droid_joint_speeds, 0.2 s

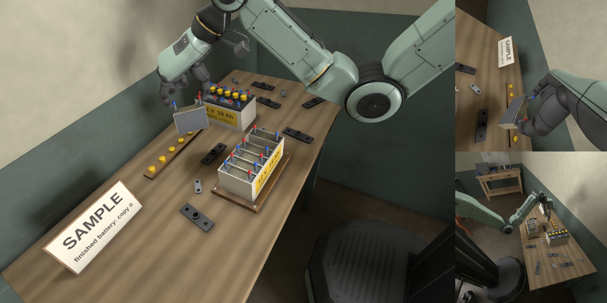R joints -14 25 105 10 -91 -37, 673 182 205, 21 -17 -96, 65 76 1, 45, tips 20 12 149, 19 99 150, 8 53 76, -14 51 68. Torso joints 678. Base. Camera 279 571 539, 42 -58 -70, -85 -52 -9

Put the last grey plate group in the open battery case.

[-0.32, -0.39, 0.92, -0.93, -0.48, 1.08, 0.74, 0.000, 0.000, 0.000, 0.000, 0.000, 0.000, 0.000, 0.000, 0.000, 0.000, 0.000, 0.000, 0.000, 0.000, 0.000, 0.00]
